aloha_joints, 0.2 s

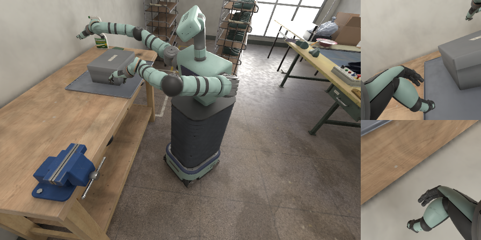R joints 90 103 -83 48 76 -43 -43, 468 -875 1077, -13 -97 -20, 92 -4 -39, 46, tips 12 10 105, 18 69 105, 3 69 105. L joints 118 16 -80 87 70 -58 112, 480 -265 974, -2 -47 -88, -88 42 -20, 48, tips 13 -9 104, 18 -69 105, 3 -69 105. Torso joints 151. Camera 770 634 1490, -50 -55 -67, -78 62 7
[2.051, 0.283, -1.396, 1.521, 1.218, -1.014, 1.947, 0.59, 0.013, -0.009, 0.104, 0.018, -0.069, 0.105, 0.003, -0.069, 0.105, 1.564, 1.790, -1.453, 0.831, 1.326, -0.746, -0.745, 0.57, 0.012, 0.010, 0.105, 0.018, 0.069, 0.105, 0.003, 0.069, 0.105, 0.151]

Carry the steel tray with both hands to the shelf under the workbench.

[2.077, 0.286, -1.416, 1.487, 1.348, -1.016, 1.768, 0.60, 0.013, -0.008, 0.104, 0.018, -0.069, 0.105, 0.003, -0.069, 0.105, 1.520, 1.808, -1.465, 0.872, 1.060, -0.517, -0.890, 0.57, 0.012, 0.009, 0.105, 0.018, 0.069, 0.105, 0.003, 0.068, 0.104, 0.151]
